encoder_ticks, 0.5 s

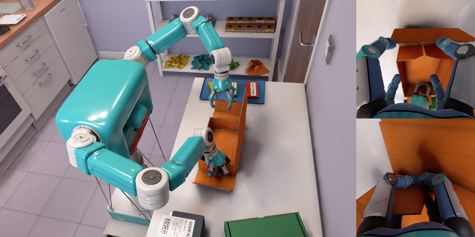R joints 89 43 -86 103 68 -73 -52, 517 -117 11, 39 -1 -92, -66 69 -29, 1, tips 0 -9 120, 7 0 118, 0 6 118, -7 0 119. L joints 109 59 -93 102 -67 72 103, 471 166 133, 5 -15 -99, 74 67 -6, 85, tips 0 51 123, 48 0 124, 0 -48 123, -48 0 123. Torso joints 381. Base. Camera 592 -751 973, -25 66 -71, 96 24 -11
3064,2539,1073,3222,2821,1213,1452,1,0,-9,120,7,0,118,0,6,118,-7,0,119,3284,2724,992,3203,1289,2863,3214,85,0,51,123,48,0,124,0,-48,123,-48,0,123,381,0,0,2048

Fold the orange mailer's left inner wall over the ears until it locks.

3050,2533,1055,3229,2781,1222,1478,0,0,15,101,-22,0,91,0,-25,89,23,0,91,3241,2762,1005,3122,1325,2897,3088,74,0,44,123,43,0,124,0,-42,123,-42,0,123,380,0,0,2048
